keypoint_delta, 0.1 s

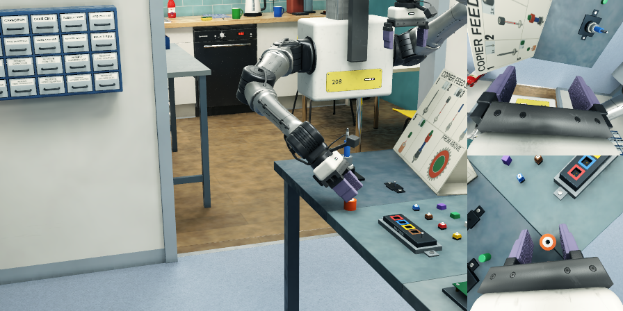R 282 570 1517, 65 71 -27, -38 1 -92, 48. L 489 253 1874, 0 100 0, -97 0 -24, 94. Camera 620, -1 30 96, 100 3 0

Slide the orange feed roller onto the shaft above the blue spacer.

R500515500500500500500499500 L500500500
